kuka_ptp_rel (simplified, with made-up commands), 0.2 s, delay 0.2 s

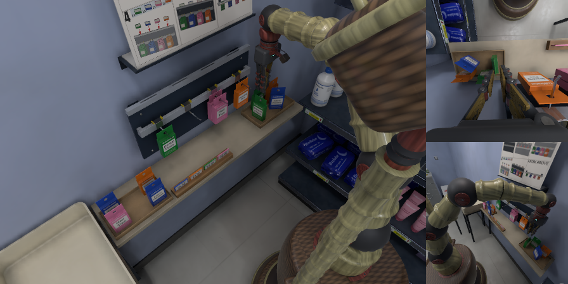R joints -3 13 24 69 1 74 -22, 659 35 196, -1 1 -100, -42 91 1, 15. Torso joints 23. Base. Camera -162 465 935, 62 -16 -77, -29 -96 -3

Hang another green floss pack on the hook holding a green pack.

PTP_REL {A1 -0.09, A2 0.48, A3 0.35, A4 0.14, A5 -0.16, A6 -0.54, A7 0.22}
